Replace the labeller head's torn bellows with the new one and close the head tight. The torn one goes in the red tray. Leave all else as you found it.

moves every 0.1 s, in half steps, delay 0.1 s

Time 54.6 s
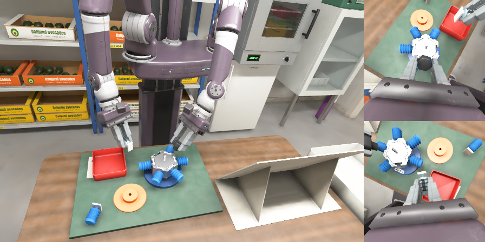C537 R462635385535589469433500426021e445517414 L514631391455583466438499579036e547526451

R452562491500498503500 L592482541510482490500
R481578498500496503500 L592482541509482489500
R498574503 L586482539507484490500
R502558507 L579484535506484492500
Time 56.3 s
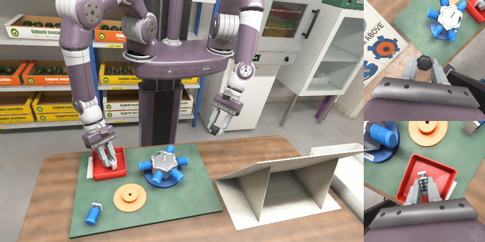C537 R453656383534589471435500424021e437537408 L544624404471590466423500564036e558514458

hold
hold
R499496502
R500484503
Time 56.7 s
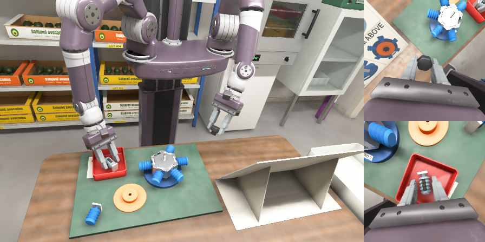C537 R454657383535589471435500424039e437537408 L544624404471590466423500564036e558514458

R502464501
R503442500495484504500
R502424501487460510500
R502424491482438517500
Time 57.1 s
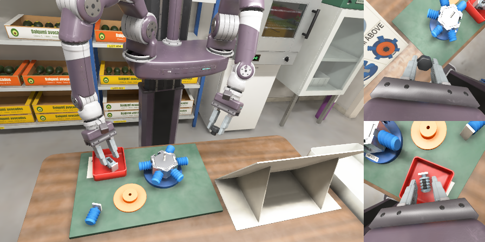C537 R454648383535589471441497419039e439527411 L544624404471590466423500564036e558514458

R501436478483424522500
R502462458487418530500
R500484434492416537500
R501498420495416539500
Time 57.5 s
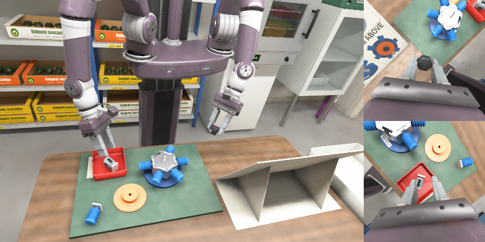C537 R454637377531593480495480402039e446518406 L544624404471590466423500564036e558514458

R502500416495416539500
R500500417495414539500 L500500503
R500498417496414538500
R500496417499414537500
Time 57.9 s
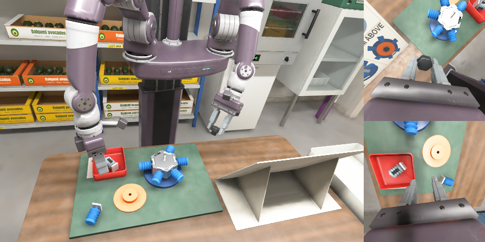C537 R454638359512599491558486420039e455520394 L544625404471590466423500564036e558514458

R499496416502412537500
R498502420503414535500
R496512429506420532500
R497524448506442525500
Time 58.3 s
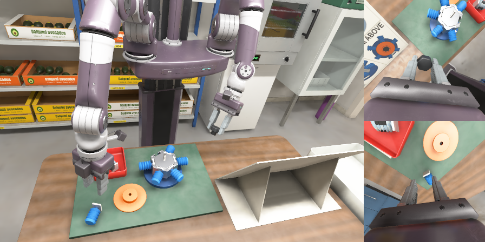C537 R454638341490599494595508470039e464529387 L544625404471590466423500564036e558514458

R499536474503472515500
R499530494
R498514503
hold
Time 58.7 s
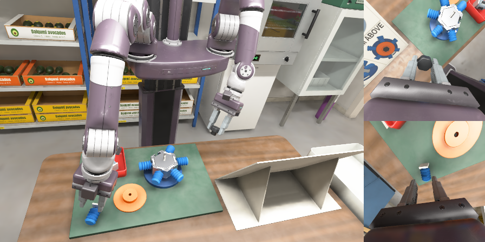C537 R454645335482598494598518489039e466537384 L544625404471590466423500564036e558514459

hold
hold
R500502503
R498518503
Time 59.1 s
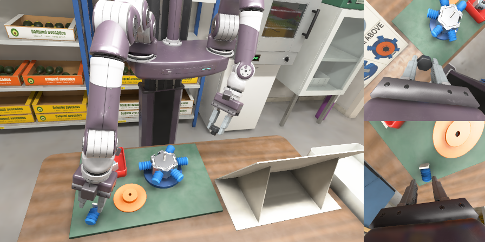C537 R454645335482598493598517489039e466537384 L544625404471590466423500564036e558514458

R496538505500502500500
R496548505
R498548503
R499536502
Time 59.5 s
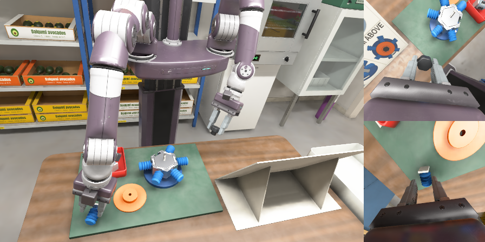C537 R453654335482598494598517488039e465545383 L544625404471590466423500564036e558514458

R500526503
R502512504
hold
hold
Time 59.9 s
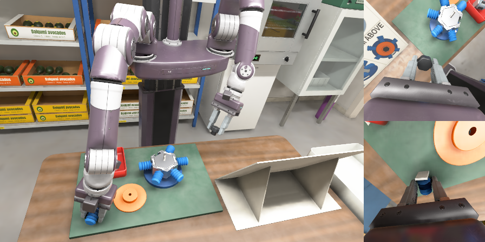C537 R453659335482598494598517488039e465549382 L544625404471590466423500564036e558514458

R500496503500500500461
hold
hold
hold
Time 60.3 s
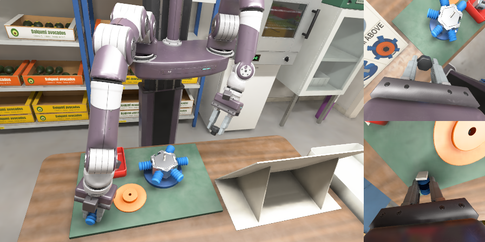C537 R453658335482598494598517488025e465548382 L544625404471590466423500564036e558514458

hold
hold
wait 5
R503498502
hold
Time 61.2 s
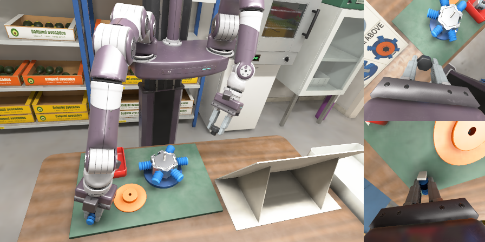C537 R453659335482598494598517488021e465548382 L544625404471590466423500564036e558514458

hold
hold
R500476503
R500450503498502499500
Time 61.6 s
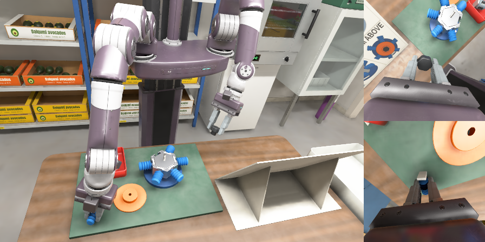C537 R453657335482598494598517488021e465547383 L544625404471590466423500564036e558514458

R500424503497508500500
R502410504497518500500
R509412512495544496500
R518426526493570492500
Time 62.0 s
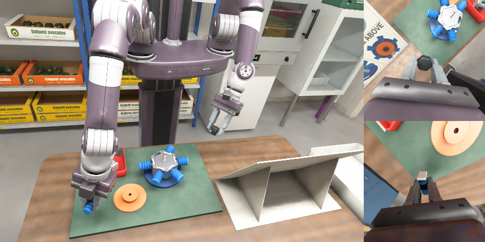C537 R453640336482598493595515471021e466532386 L544625404471590466423500564036e558514458

R534454554494582488500
R550480576495586486500
R557496589498586486500
R561498592503588487500
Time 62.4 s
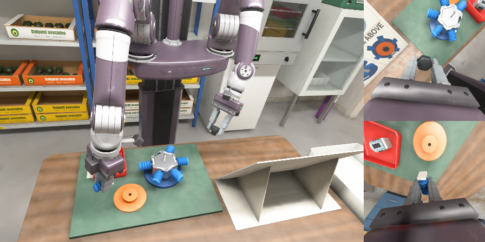C537 R463635350489599498562506422021e469522391 L544625404471590466423500564036e558514458

R561498595504588488500
R561498595507588490500
R559500593509588492500
R559500593509588494500
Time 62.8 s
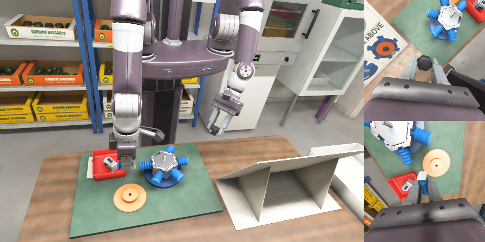C537 R475635369497600506503506400021e474516396 L544625404471590466423500564036e558514458

R559498593512586497500
R559498591516586499500
R554502581516578502500
R543506568515568504500
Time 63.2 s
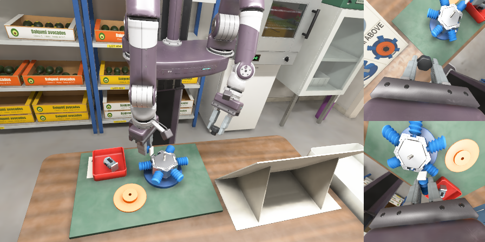C537 R487635387504599515446514417021e480513400 L544625404471590466423500564036e558514458

R528516546509542502500
R513524523504516501500
R504518511
R501506506
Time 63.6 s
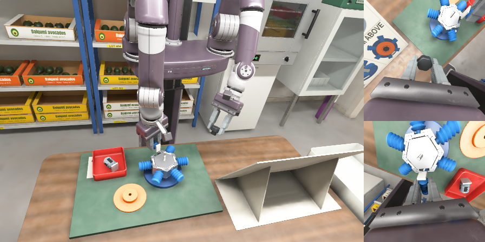C537 R491639393506598518431517430021e483516399 L544625404471590466423500564036e558514458

hold
hold
hold
hold
